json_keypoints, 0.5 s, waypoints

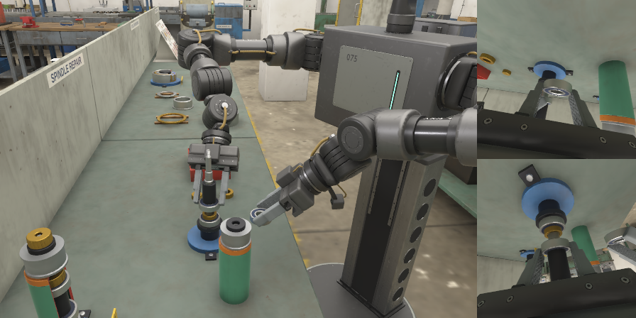R 591 -16 928, 45 55 -71, -77 64 0, 45. L 520 82 924, 51 -49 -70, 69 72 0, 45. Base. Camera 909 569 1353, -50 -75 -44, -84 55 2
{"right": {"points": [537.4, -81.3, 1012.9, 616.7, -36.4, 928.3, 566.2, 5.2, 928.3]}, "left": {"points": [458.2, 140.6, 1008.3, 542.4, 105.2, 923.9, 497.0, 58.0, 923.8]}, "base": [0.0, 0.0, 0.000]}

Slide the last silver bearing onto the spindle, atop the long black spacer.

{"right": {"points": [540.8, -80.4, 987.5, 614.7, -34.3, 900.4, 571.5, 0.9, 900.2]}, "left": {"points": [467.0, 164.2, 1128.5, 549.9, 130.6, 1043.9, 514.1, 88.2, 1043.8]}}
